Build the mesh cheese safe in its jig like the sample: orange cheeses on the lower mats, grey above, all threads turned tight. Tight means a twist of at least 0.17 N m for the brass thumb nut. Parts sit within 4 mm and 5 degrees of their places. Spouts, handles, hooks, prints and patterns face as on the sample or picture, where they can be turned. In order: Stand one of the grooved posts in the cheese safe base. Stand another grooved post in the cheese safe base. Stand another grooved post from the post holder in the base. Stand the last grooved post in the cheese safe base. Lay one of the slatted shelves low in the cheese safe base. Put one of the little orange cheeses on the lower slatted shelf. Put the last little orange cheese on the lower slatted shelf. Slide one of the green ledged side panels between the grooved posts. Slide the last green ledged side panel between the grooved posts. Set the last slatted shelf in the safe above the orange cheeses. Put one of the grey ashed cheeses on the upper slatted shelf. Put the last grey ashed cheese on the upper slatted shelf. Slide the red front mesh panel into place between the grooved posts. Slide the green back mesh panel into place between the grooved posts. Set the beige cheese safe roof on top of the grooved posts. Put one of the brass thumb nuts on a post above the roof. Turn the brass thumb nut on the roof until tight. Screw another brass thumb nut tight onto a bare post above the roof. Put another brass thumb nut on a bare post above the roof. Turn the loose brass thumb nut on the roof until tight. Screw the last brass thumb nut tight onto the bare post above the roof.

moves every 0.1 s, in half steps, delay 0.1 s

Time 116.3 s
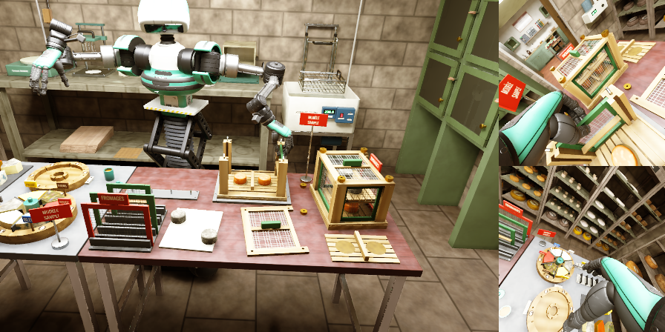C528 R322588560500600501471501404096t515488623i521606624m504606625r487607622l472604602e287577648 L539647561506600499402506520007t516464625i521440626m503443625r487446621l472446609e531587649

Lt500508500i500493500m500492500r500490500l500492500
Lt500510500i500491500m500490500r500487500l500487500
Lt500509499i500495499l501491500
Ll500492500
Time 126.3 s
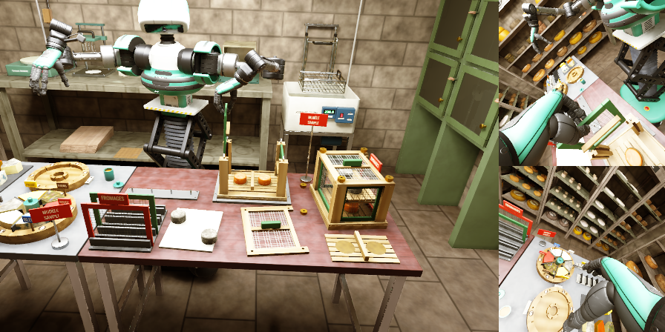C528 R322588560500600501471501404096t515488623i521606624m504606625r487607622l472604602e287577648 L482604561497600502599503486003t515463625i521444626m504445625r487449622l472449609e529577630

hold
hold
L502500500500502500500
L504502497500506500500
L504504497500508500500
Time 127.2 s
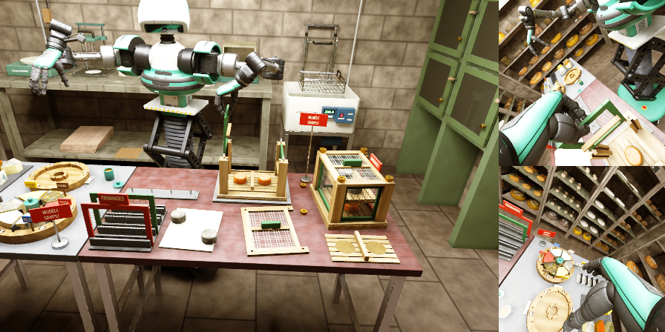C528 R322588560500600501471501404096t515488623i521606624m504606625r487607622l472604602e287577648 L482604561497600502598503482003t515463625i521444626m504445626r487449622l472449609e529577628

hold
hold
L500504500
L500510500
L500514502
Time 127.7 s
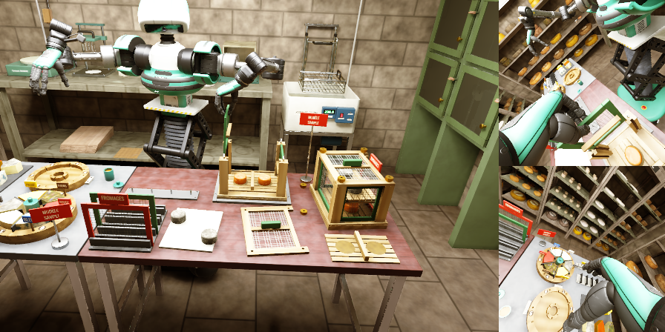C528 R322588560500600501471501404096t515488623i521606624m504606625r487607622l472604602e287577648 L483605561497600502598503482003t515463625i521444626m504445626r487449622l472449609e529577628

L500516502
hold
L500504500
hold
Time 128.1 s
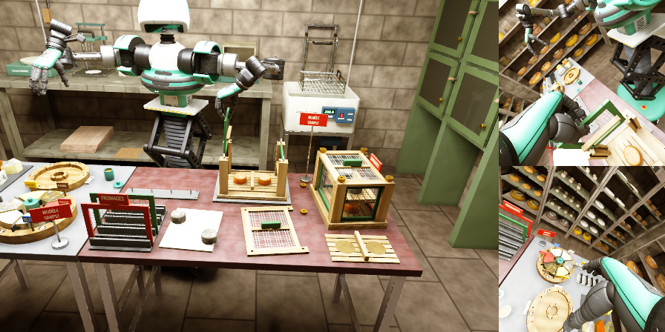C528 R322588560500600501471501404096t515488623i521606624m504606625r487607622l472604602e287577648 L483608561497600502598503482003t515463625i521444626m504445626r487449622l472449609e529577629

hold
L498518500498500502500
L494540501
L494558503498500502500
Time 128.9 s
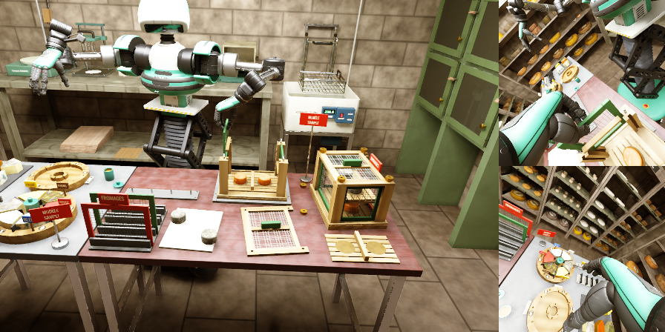C528 R322588560500600501471501404096t515488623i521606624m504606625r487607622l472604602e287577648 L482624561495600501598505481003t515463625i521444626m504446625r488449621l472449609e530578631

L500580500
L500578502
L500572502
L500552500
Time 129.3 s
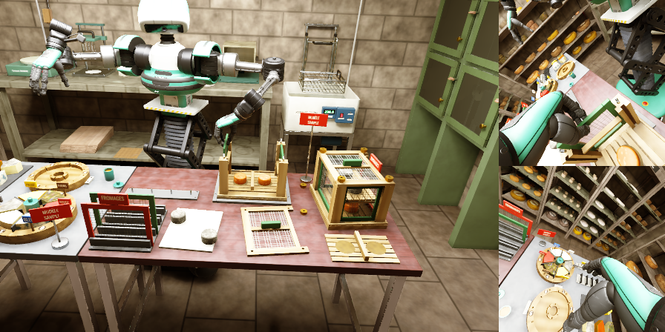C528 R322588560500600501471501404096t515488623i521606624m504606625r487607622l472604602e287577648 L482640561495600501598505482003t515463625i521444626m504446625r488449621l472449609e529579630

L500530500
L500512500
hold
Lm500502499r500503498
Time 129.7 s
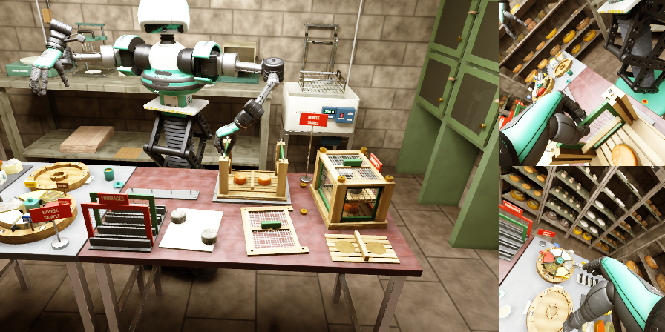C528 R322588560500600501471501404096t515488623i521606624m504606625r487607622l472604602e287577648 L482646561495600501598505482003t515463625i521444626m504446625r488449621l472449609e529579629

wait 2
Lt499492498i499505499m500501500r500502499
Lt500501500i500501500m500501500r501500500
Li500499500m500499500r500499500l500499500
Lt500501500i500498500m500498500r500498500l500498500
Lt500501500i500497500m500497500r500497500l500497500
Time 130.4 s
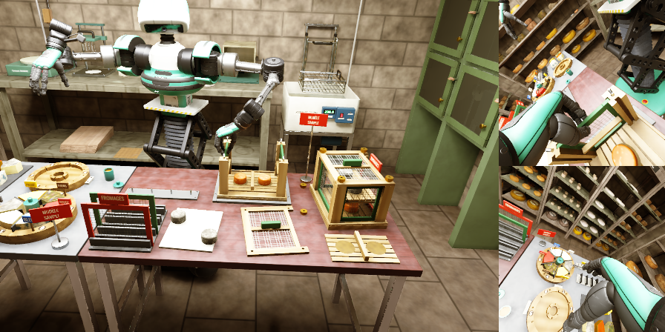C528 R322588560500600501471501404096t515488623i521606624m504606625r487607622l472604602e287577648 L482646561495600501598505482006t515465625i521442627m504445625r487448621l472448609e529579629

Lt500502500i500497500m500497500r500497500l500496500
Lt500507500i500492499m500492500r500489500l500487500
Lt500512499i500488499m500487500r500489500l500484500
Lt500509499r500490500l500489500
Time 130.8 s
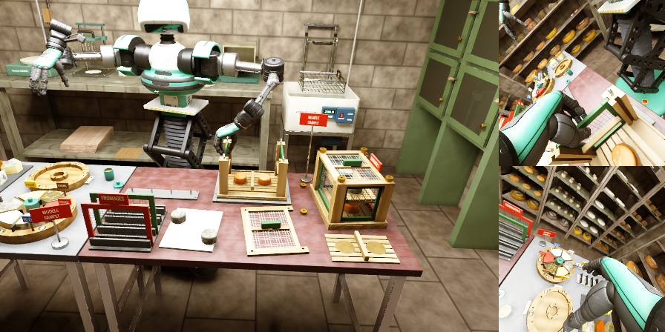C528 R322588560500600501471501404096t515488623i521606624m504606625r487607622l472604602e287577648 L482646561495600501598505482021t515472625i521435626m504436625r487438621l472436609e529579629

Li500495500r500491501l500491500
Li500499500
Ll500497500
Lr500499500
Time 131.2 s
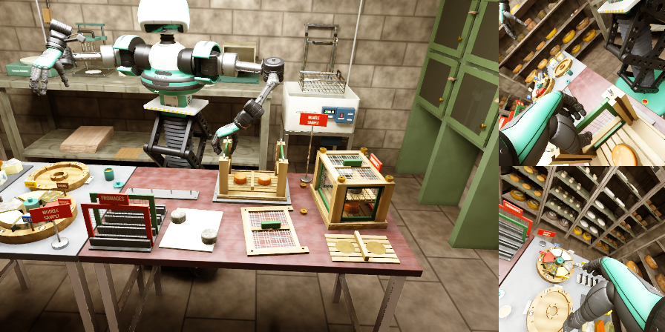C528 R322588560500600501471501404096t515488623i521606624m504606625r487607622l472604602e287577648 L482646561495600501598505482032t515477624i521429626m504430625r487429622l472427609e529579629

L500498500
L500494500
L500488498500498500500
L497476494500496500500
L495462487500492500500
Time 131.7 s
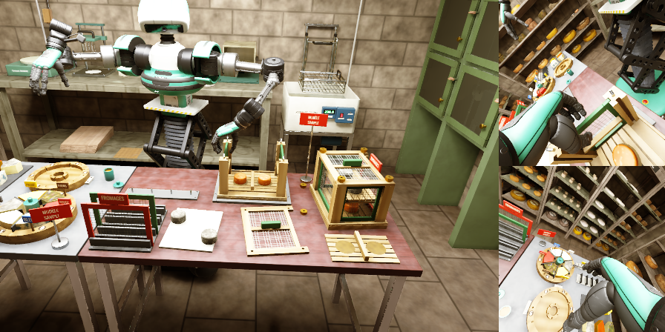C528 R322588560500600501471501404096t515488623i521606624m504606625r487607622l472604602e287577648 L481644561495600501598505483032t515477624i521430626m504430625r487429622l472427609e529579630

L489448476500488500500
L485436462502482500500
L479432451502476500500
L477436443502472498500
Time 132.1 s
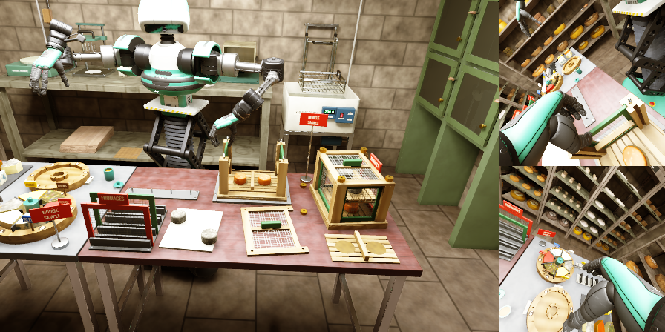C528 R322588560500600501471501404096t515488623i521606624m504606625r487607622l472604602e287577648 L479632554495600501600505494032t515477624i521430626m504430625r487429622l472427609e528578627

L477442443500472498500
L479450451500476500500
L483462463500480500500
L489476476500488500500
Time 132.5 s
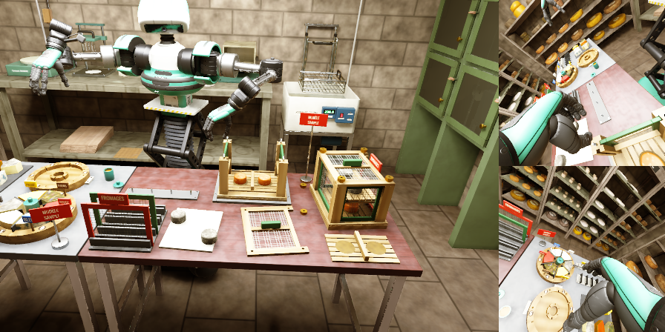C528 R322588560500600501471501404096t515488623i521606624m504606625r487607622l472604602e287577648 L475622544496600501599504512032t515477624i521430626m504430625r487429622l472427609e526578621

L495486487500492500500
hold
hold
hold
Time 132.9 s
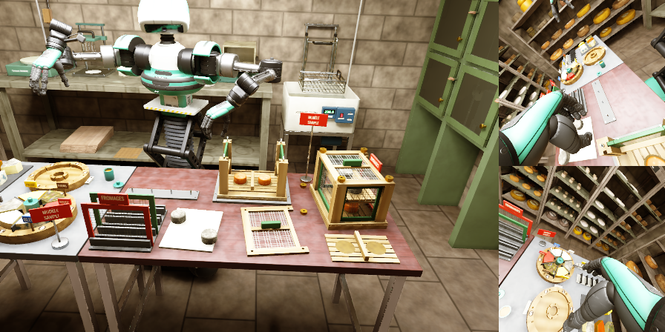C528 R322588560500600501471501404096t515488623i521606624m504606625r487607622l472604602e287577648 L474620542496600501599504515032t515477624i521430626m504430625r487429622l472427609e526578620

hold
hold
L500502502
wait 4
B499502499
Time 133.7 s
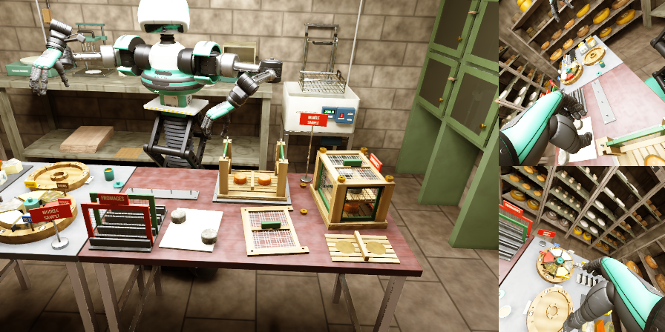C528 R322588560500600501471501404096t515488623i521606624m504606625r487607622l472604602e287577648 L474620542496600501599504515032t515477624i521430626m504430625r487429622l472427609e526578620

B497504499
B496507498
B495509498
B493512497
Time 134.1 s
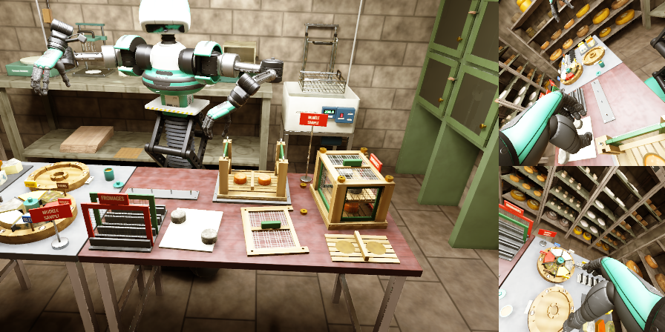C528 R324588561500600501471501404096t515488623i521606624m504606625r487607622l472604602e289577649 L477620543496600501599504515032t515477624i521430626m504430625r487429622l472427609e528578620

B492514497
B490516497
B489517496
B488520495
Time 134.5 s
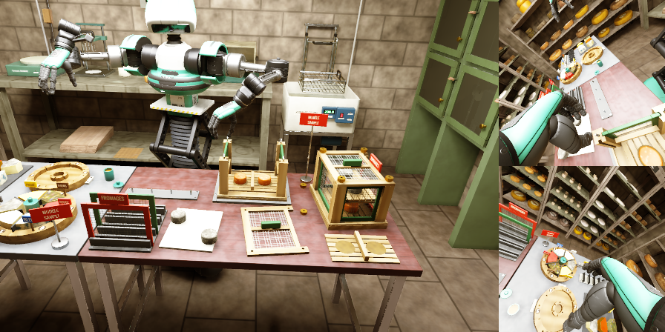C528 R330588564500600501470501405096t515488623i521606624m504606625r487607622l472604602e296577652 L482620544496600501599504514032t515477624i521430626m504430625r487429622l472427609e535578621

B487522495
B486525495
B484526494
B483529493
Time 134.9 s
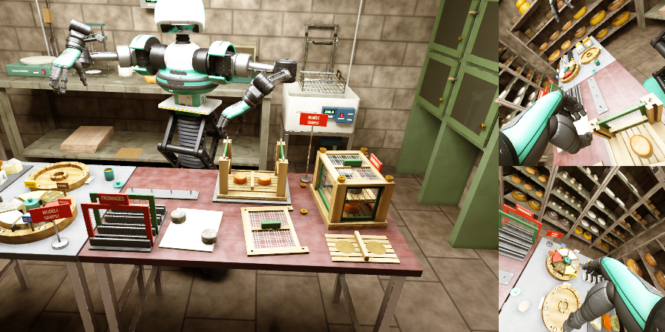C528 R339588568501600501468501405096t515488623i521606624m504606625r487607622l472604602e307577656 L491620545496600501599504512032t515477624i521430626m504430625r487429622l472427609e545578622

B482530493
B481533493
B480534492
B479536492
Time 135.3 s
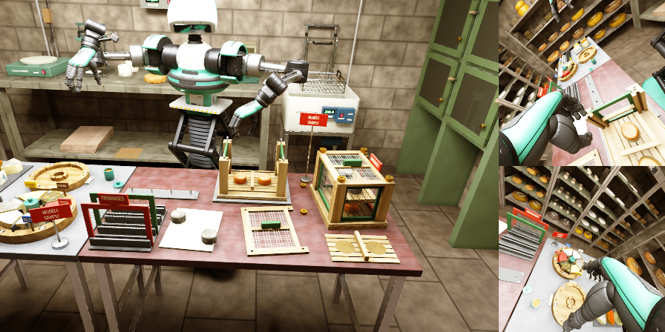C528 R353588574501600501466501406096t515488623i521606624m504606625r487607622l472604602e321577662 L504620547496600501599504510032t515477624i521430626m504430625r487429622l472427609e559578623

B478537491
B477539491
B476540491
B475542491
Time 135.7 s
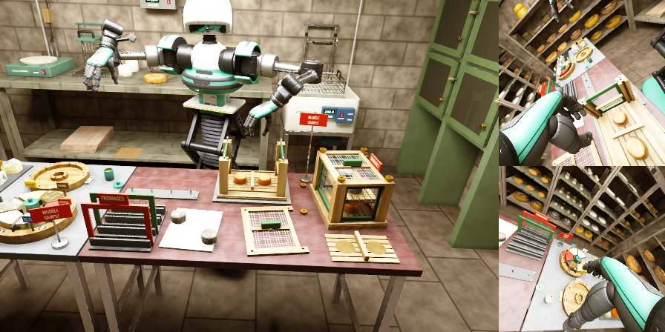C528 R367588579501600501464501407096t515488623i521606624m504606625r487607622l472604602e338577669 L517620549496600501600504508032t515477624i521430626m504430625r487429622l472427609e575578624

B475543490
B474544489
B474545490
B473547490
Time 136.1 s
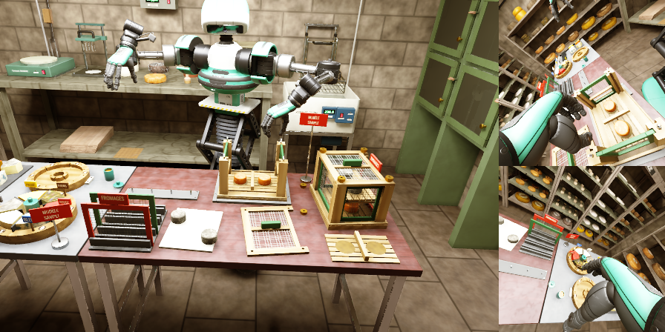C528 R386588586501600500461501408096t515488623i521606624m504606625r487607622l472604602e358577676 L536620551496600501600504505032t515477624i521430626m504430625r487429622l472427609e593578624

B472547489
B472548489
B471548489
B471549489
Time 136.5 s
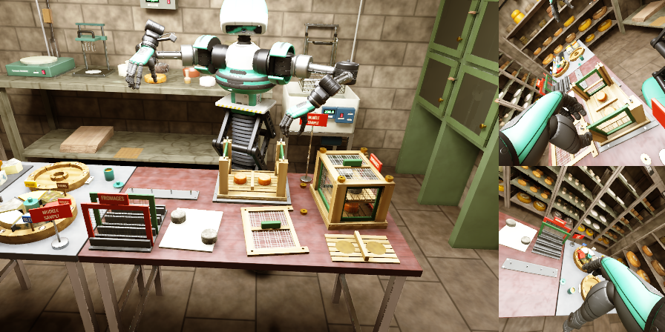C528 R403588591500600500459501409096t515488623i521606624m504606625r487607622l472604602e380577682 L552620553496600501600504502032t515477624i521430626m504430625r487429622l472427609e614578623

B471549488
B471550489
B471550489
B471551489
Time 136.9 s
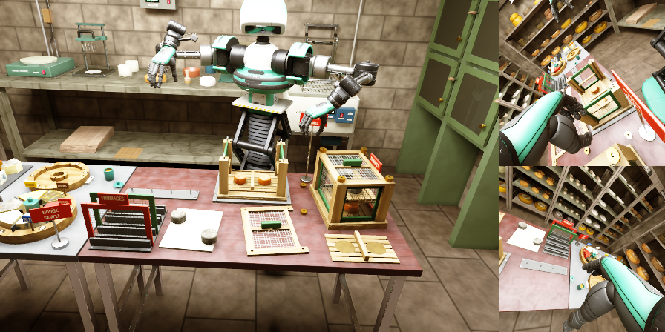C528 R426588597500600500455501411096t515488623i521606624m504606625r487607622l472604602e403577689 L573620554496600502600504498032t515477624i521430626m504430625r487429622l472427609e635578623

B471551488
B470550488
B471549489
B471549489
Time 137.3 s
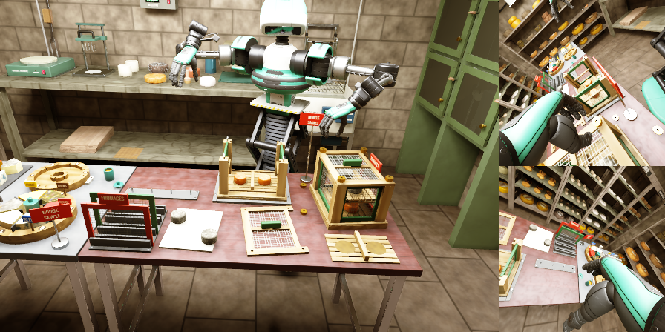C528 R444588602500600500453501412096t515488623i521606624m504606625r487607622l472604602e427577695 L590620554496600502600504495032t515477624i521430626m504430625r487429622l472427609e656578621

B472549489
B471548489
B472548489
B472547489
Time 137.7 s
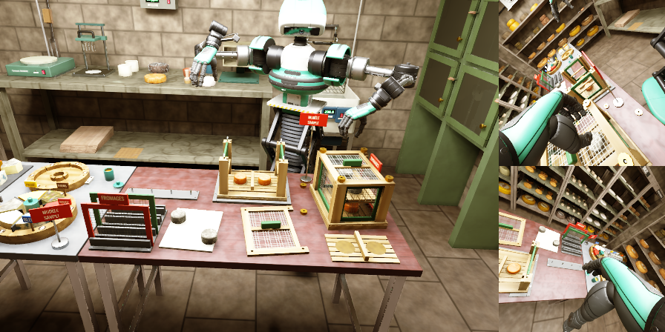C528 R464588606501600500450501413096t515488623i521606624m504606625r487607622l472604602e449577700 L608620554496600502600504492032t515477624i521430626m504430625r487429622l472427609e676578619

B473546489
B474545490
B475544490
B475543490
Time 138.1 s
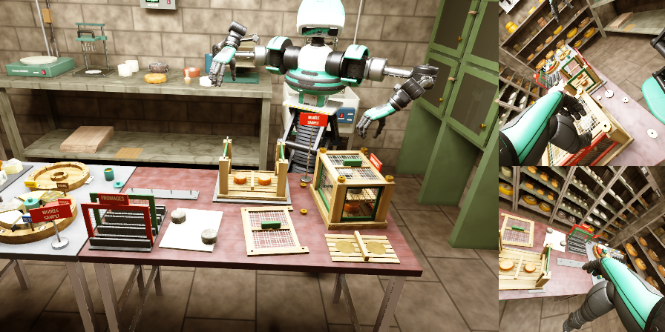C528 R483588610500600500447501415096t515488623i521606624m504606625r487607622l472604602e471577703 L625620553496600502599504489032t515477624i521430626m504430625r487429622l472427609e695578616

B475541491
B476540491
B478538491
B479537491
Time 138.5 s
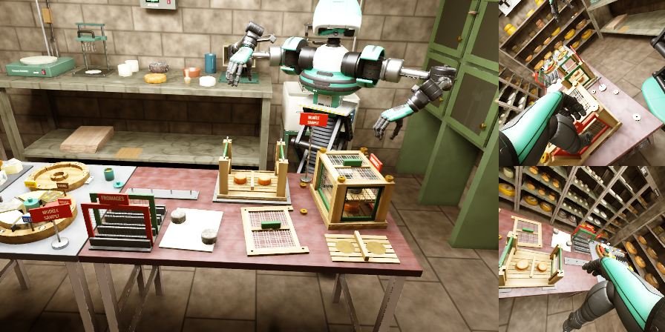C528 R499587613500600500445501416096t515488623i521606624m504606625r487607622l472604602e490577706 L641620552496600502599504487032t515477624i521430626m504430625r487429622l472427609e712578613

B479535492
B480534493
B481532493
B482530493
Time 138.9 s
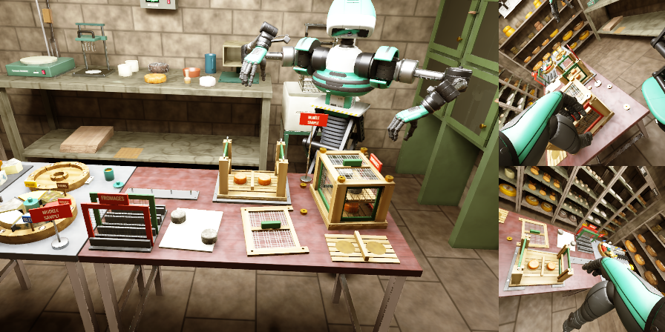C528 R514588614500600500444501417096t515488623i521606624m504606625r487607622l472604602e506577708 L653620551496600502599504485032t515477624i521430626m504430625r487429622l472427609e726578610

B483528493
B485526494
B486524495
B487521495
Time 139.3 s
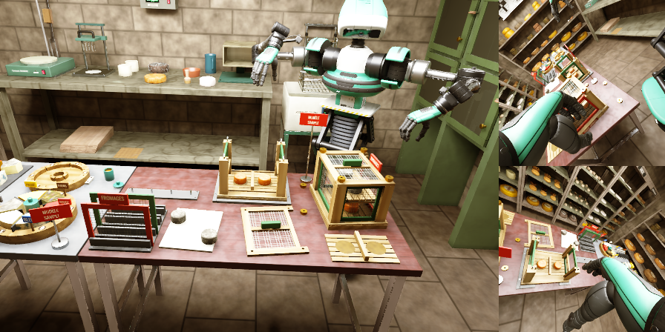C528 R525588615500600500442501418096t515488623i521606624m504606625r487607622l472604602e519577710 L663620550496600502598504483032t515477624i521430626m504430625r487429622l472427609e737578608

B488519495
B490517496
B491515497
B493513497
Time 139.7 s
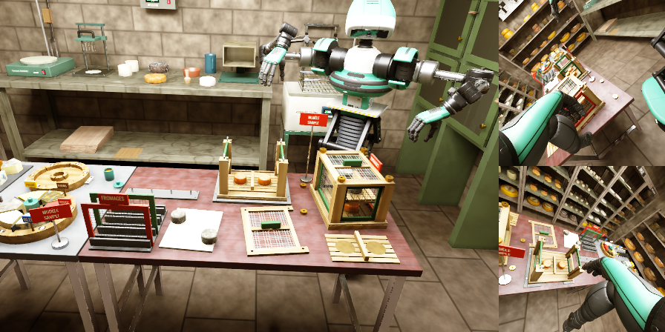C528 R533588616500600500441501419096t515488623i521606624m504606625r487607622l472604602e528577711 L671620549496600502598504482032t515477624i521430626m504430625r487429622l472427609e745578606

B494511497
B495509498
B496506499
hold
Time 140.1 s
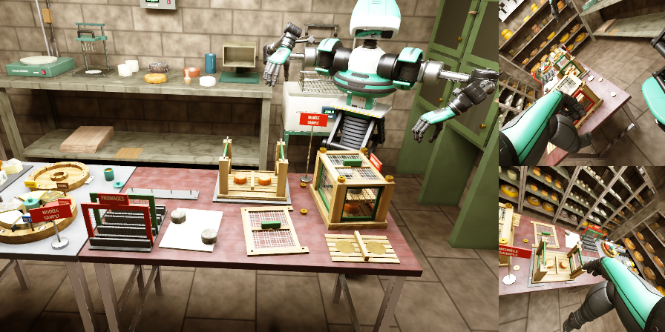C528 R536588616500600500441501420096t515488623i521606624m504606625r487607622l472604602e532577711 L674620548496600502598504481032t515477624i521430626m504430625r487429622l472427609e748578605

B499502499
B500504497
B500509493
B500515488
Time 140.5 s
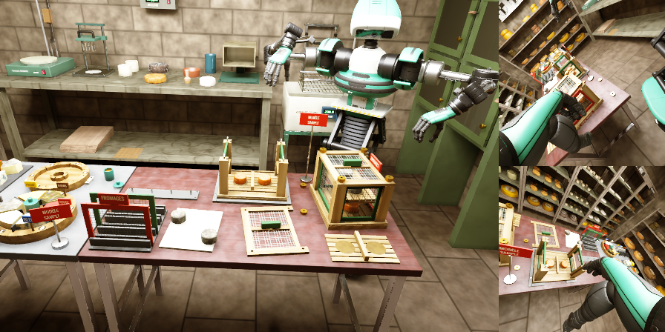C528 R536588617501600500440501420096t515488623i521606624m504606625r487607622l472604602e534577711 L673620548497600502598504480032t515477624i521430626m504430625r487429622l472427609e749578603

B499522483
B499528478
B499533473
B499538469
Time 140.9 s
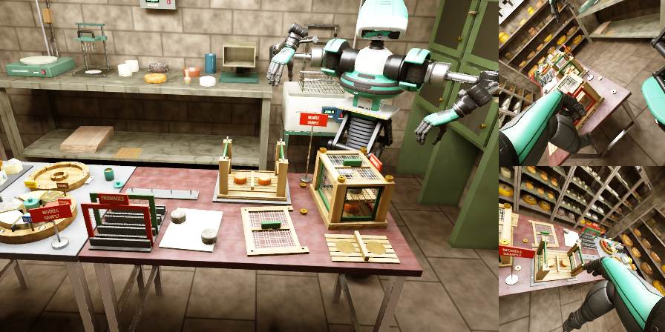C528 R542588618501600500435501424096t515488623i521606624m504606625r487607622l472604602e544577712 L674620540497600502596504474032t515477624i521430626m504430625r487429622l472427609e752578592

B499542465
B499547462
B500551459
B500554457
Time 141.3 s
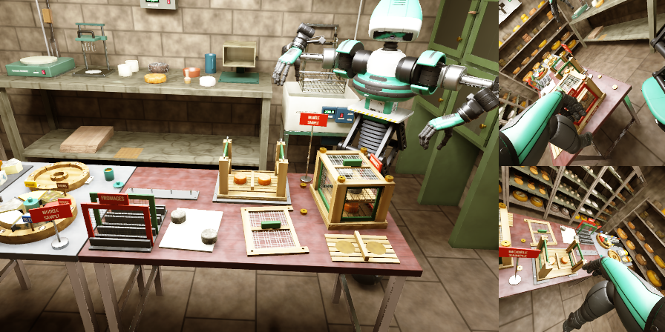C528 R549588620501600500428501431096t515488623i521606624m504606625r487607622l472604602e561577713 L673620529497600503593504465032t515477624i521430626m504430625r487429622l472427609e756578571

B500556454
B499559452
B500561451
B500561451
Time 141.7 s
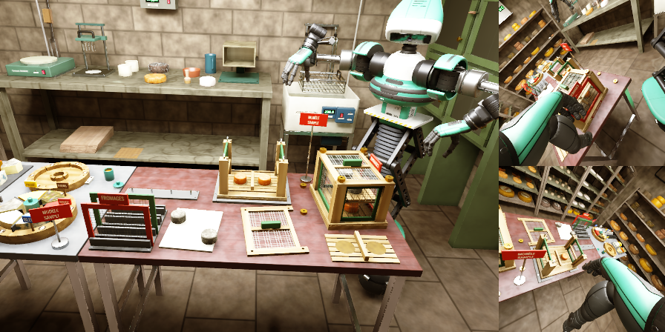C528 R559588620501600500419501441096t515488623i521606624m504606625r487607622l472604602e584577711 L670620514497600503588504453032t515477624i521430626m504430625r487429622l472427609e758578545

B500561451
B500561451
B500561451
B500559452
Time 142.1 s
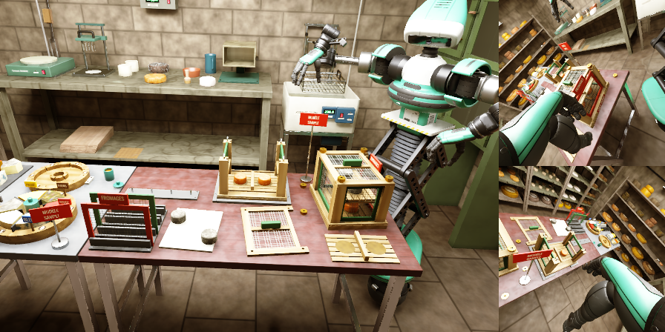C528 R570588618501600500412501453096t515488623i521606624m504606625r487607622l472604602e607577705 L665620498498600503581504441032t515477624i521430626m504430625r487429622l472427609e756578517

B499556454
B499553457
B499550460
B500547462
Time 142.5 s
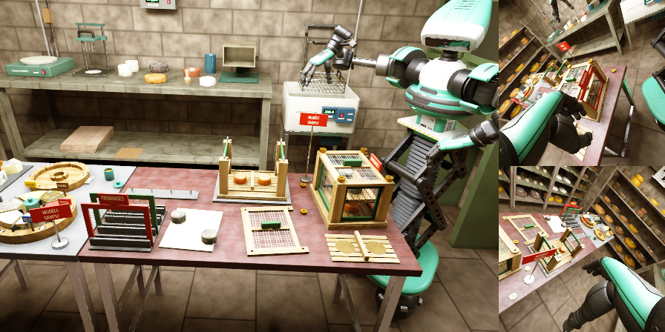C528 R579588616501600500407501464096t515488623i521606624m504606625r487607622l472604602e626577698 L658620485498600504573504431032t515477624i521430626m504430625r487429622l472427609e752578492

B500542466
B499537470
B499532474
B499527478
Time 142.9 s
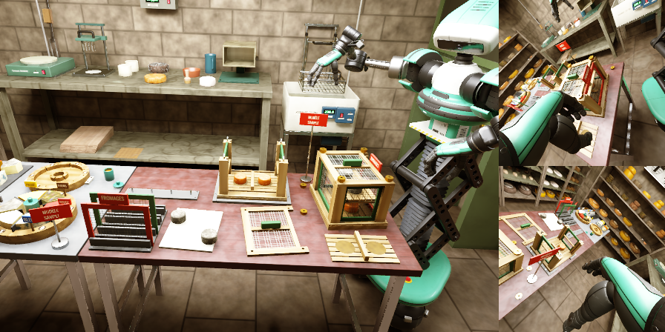C528 R585588614501600500404501472096t515488623i521606624m504606625r487607622l472604602e640577691 L652621476498600504566504425032t515477624i521430626m504430625r487429622l472427609e746578475

B500521483
B499515488
B500508493
hold
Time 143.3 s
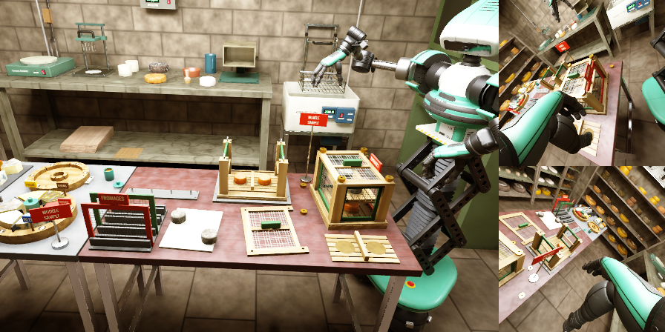C528 R588588613501600500403501476096t515488623i521606624m504606625r487607622l472604602e645577688 L650621472499600504563504423032t515477624i521430626m504430625r487429622l472427609e744578468

hold
hold
hold
hold
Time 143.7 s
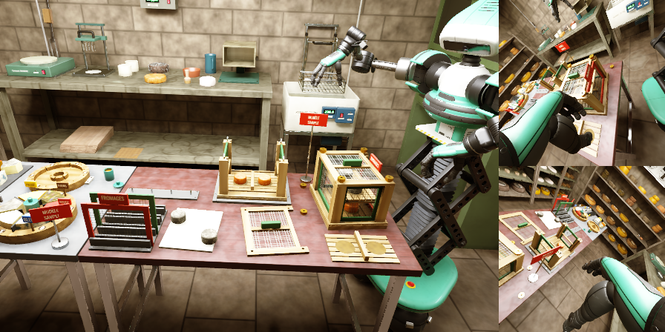C528 R587588614501600500403501476096t515488623i521606624m504606625r487607622l472604602e645577688 L649620473499600504563504423032t515477624i521430626m504430625r487429622l472427609e743578468

L495508497500498500500
L486516499500494500500
L471532499500488500500
L459546498500482498500
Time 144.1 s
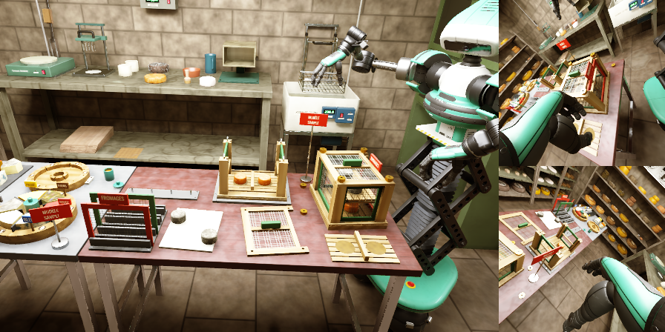C528 R588588613501600500403501476096t515488623i521606624m504606625r487607622l472604602e645577688 L647624473498600504566504425032t515477624i521430626m504430625r487429622l472427609e742578468

L446562494500476498500
L435574492500470498500
L429580493500468500500
L428582493500468500500
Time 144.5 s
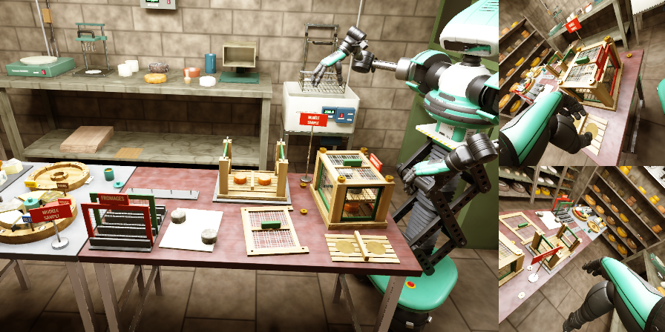C528 R588588613501600500403501476096t515488623i521606624m504606625r487607622l472604602e645577688 L635638471500600504580503439032t515477624i521430626m504430625r487429622l472427609e733581468

L428582493500468500500
L427582491500468498500
L427582491500468500500e434522515
L427582491500466500500e430524519
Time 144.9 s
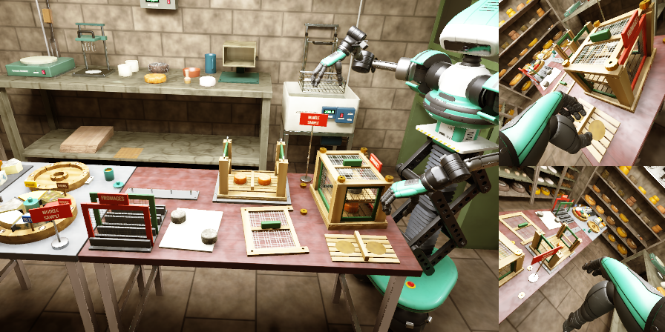C528 R588588613501600500403501476096t515488623i521606624m504606625r487607622l472604602e645577688 L620655469501600505591502458032t515477624i521430626m504430625r487429622l472427609e719585470

L428580493500466500500e425528524
L430578495500468500500
L438570493498472500500
L448558494498478500500
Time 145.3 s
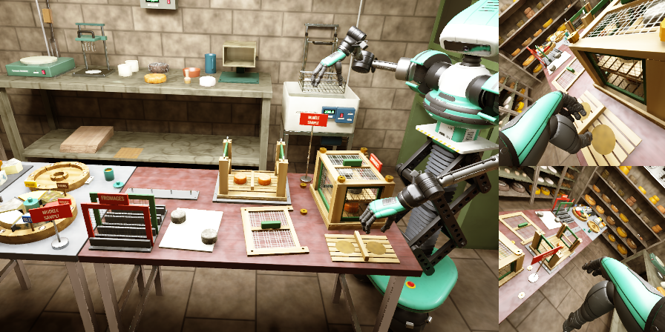C528 R587588613501600500403501476096t515488623i521606624m504606625r487607622l472604602e645577688 L606670468501600506598501479032t515477624i521430626m504430625r487429622l472427609e705592475

L464540495498484500500
L479524498500490500500
L489510498
hold
